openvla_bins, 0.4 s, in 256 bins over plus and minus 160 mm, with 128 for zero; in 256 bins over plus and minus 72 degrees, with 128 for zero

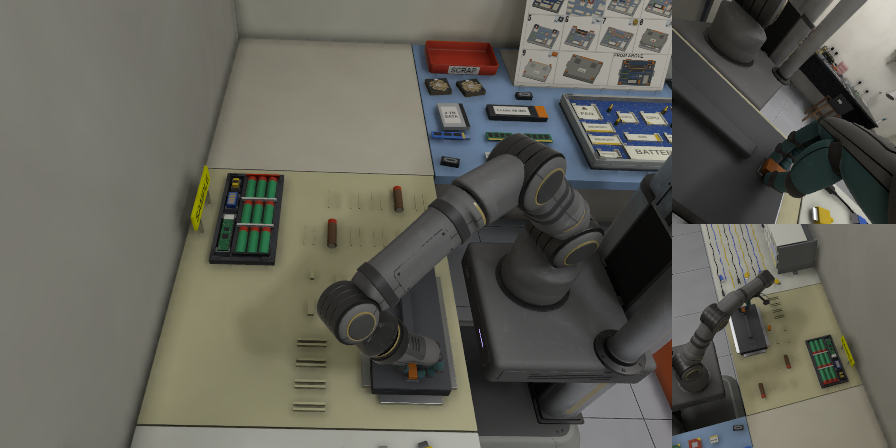R 122 226 750, 0 64 77, 100 5 -4, 10, tips 13 27 105, 20 49 106, 5 50 105. Base. Camera 1558, 4 -64 -76

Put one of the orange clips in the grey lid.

128 128 128 128 128 128 33 127 119 130 129 134 130 128 132 129 128 128 128
